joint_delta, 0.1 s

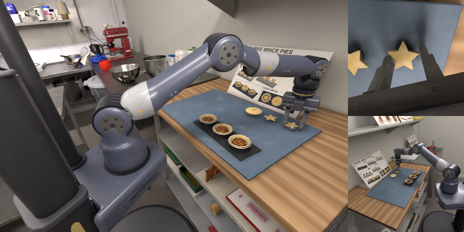R joints 43 72 28 0 80 -39, 541 -454 35, 0 0 -100, -8 -100 0, 44. Torso joints 517. Base. Camera -183 -424 437, 68 54 -49, 58 -81 -9

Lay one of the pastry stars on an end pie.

R500503493500505500496
